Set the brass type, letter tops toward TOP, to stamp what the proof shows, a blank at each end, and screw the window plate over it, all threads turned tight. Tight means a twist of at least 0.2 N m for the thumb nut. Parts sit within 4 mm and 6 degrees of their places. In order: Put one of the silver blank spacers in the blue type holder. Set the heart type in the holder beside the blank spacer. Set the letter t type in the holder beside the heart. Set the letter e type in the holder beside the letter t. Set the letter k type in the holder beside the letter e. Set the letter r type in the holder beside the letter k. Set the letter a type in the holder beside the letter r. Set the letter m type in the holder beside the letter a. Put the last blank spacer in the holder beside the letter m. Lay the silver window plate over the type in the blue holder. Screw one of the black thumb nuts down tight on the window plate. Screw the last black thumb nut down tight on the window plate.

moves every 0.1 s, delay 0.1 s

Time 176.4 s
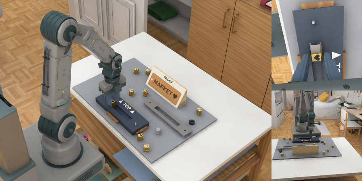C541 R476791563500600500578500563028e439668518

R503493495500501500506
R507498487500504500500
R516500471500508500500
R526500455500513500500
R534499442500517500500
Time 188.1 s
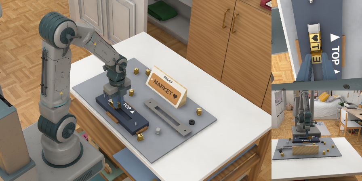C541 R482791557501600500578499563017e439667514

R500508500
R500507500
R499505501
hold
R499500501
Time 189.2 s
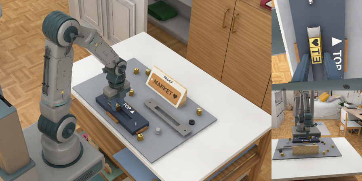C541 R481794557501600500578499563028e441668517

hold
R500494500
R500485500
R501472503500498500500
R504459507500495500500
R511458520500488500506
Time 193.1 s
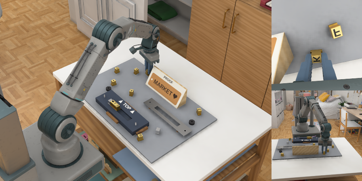C541 R517798625500600500450500587017e474701559

R494463486501508500500
R487456471500515500500
R480462454500525500500
R473477442500533500500
R471491435499537500500
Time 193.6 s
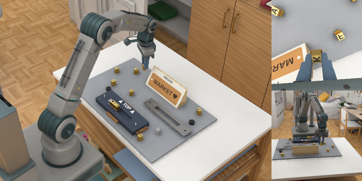C541 R512782614501600501469499595017e466687548

R470496432499537500500
R470499432499537501500
R470500432500538501500
R470501433500538500500
R471500434499537500500
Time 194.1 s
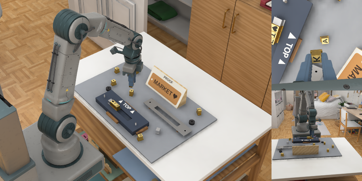C541 R496779577501600501541499591017e447671526

R474500442499533501500
R479502453499527501500
R487510470499517500500
R494519485500508500500
R499523496
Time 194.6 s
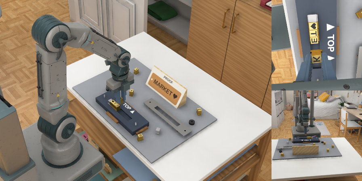C541 R485782553501600500577499564017e434667508

R500521500
R500512500
R500505500
R500500500
hold
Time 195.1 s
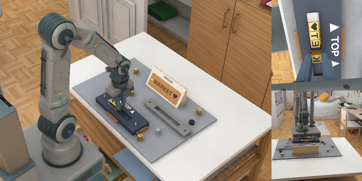C541 R485789553501600501578499563017e438667512

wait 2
R499503501
R497506503
R497508503
R499508501
R500508499
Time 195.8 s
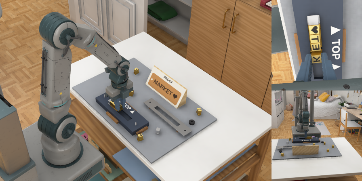C541 R484791554501600501578499563017e439668514

R500507500
R499505501
R499502502
hold
hold
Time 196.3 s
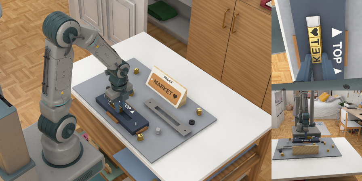C541 R484794554501600501578499563017e441668516

R500500500500500500511
hold
hold
hold
R500499500
R500491500
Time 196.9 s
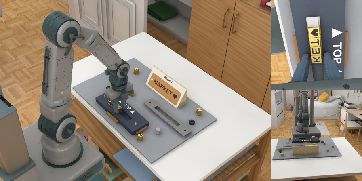C541 R484794554501600501578499563028e441668516

R500484500
R500483499
R502489497500501500506
R508495486500503500500
R517498472500506500500
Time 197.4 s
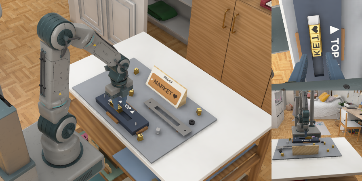C541 R484788553501600501578499562034e438667512

R527500455500510500500
R534501443500513500500
R537502439500514500500
R535505441499513500500
R527511455499510500500
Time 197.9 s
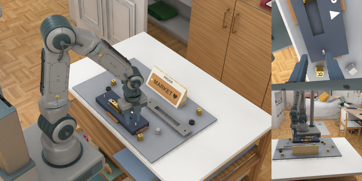C541 R500788527500600501589499546034e440667508

R518515470499506499500
R509511486499503499500
R503504495
hold
hold
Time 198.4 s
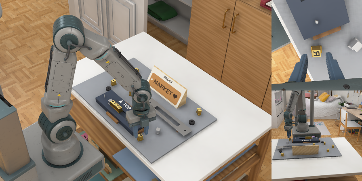C541 R506793516501600500592499538034e447669510

R500508501
R500514501500501500500
R500514501
R500509501
hold
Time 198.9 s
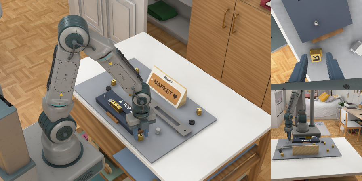C541 R506798517501600500593499538034e451670512

hold
hold
R500500499500500500466
hold
R500500500
hold
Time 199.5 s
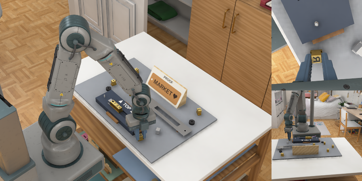C541 R506798517501600500593499538017e452670513

hold
hold
R500490500
R498480503500499500500
R493468512500496500500
R486464524500494500500
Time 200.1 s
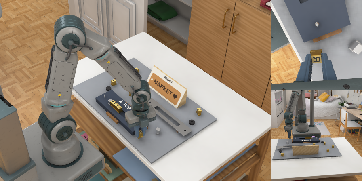C541 R505793518501600500592499539017e448669511

R478473539500490500500
R471488550500487500500
R469500554500486501500
R471505552501487501500
R478512540501490501500
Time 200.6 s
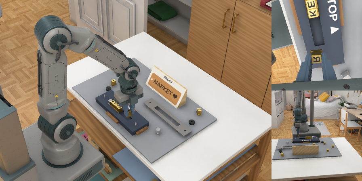C541 R493784540501600500583499556017e436667506

R485516526501493500500
R493512512
R497504504500499500500
hold
hold
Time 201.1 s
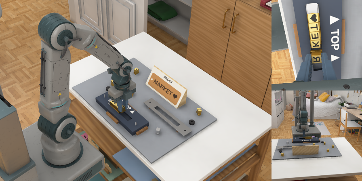C541 R487789550501600500578499563017e438667512

R499503501
R499506502
R499508502
R500509501
R500509500
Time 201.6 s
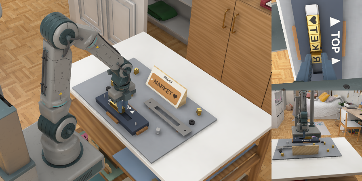C541 R487792550501600500578499563017e440668513

R500507500
R499504501
R499502502
hold
hold
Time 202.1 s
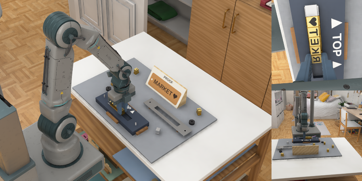C541 R487794551501600500578499563017e441668516

hold
R500500500500500500511
hold
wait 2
R500496500
R500487500
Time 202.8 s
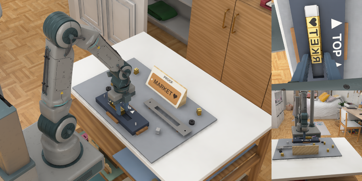C541 R487794551501600500578499563028e441668516

R500483500
R500485501
R502492508500496500506
R505496520500491500500
R509499536500484500500
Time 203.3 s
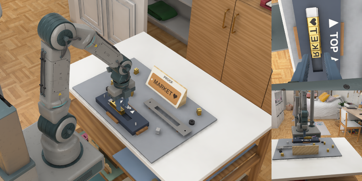C541 R487788552501600500577499564030e438667512

R513501550500477500500
R515502558500474500500
R515504560500473500500
R512508552500477500500
R509514537501484500500
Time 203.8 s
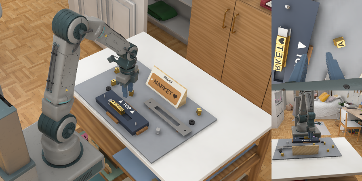C541 R493788577501600500547500588034e448672528

R506513520501491500500
R503507507501496500500
hold
hold
hold
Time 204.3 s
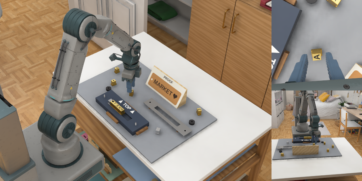C541 R496793587501600501531499595034e453676536

R500507500
R500514500
R500515500
R499509500
R499504500
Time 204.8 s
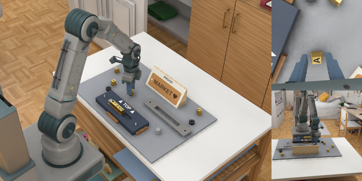C541 R496797587501600501532499595034e455678538

hold
hold
R500499499500500500466
hold
R500500500
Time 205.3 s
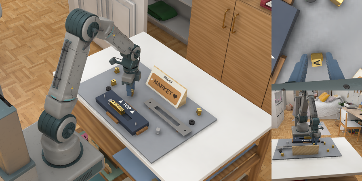C541 R495798587501600501532499595025e455678538

hold
hold
hold
R500490499500499500500
R500480497500495500500
R499469490500483500500
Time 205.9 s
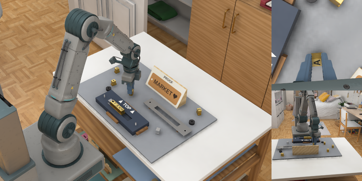C541 R495796587501600501531499595017e454677538

R498466483500470500500
R497475477500459500500
R496489473499451500500
R496498471499447500500
R496499471500446500500
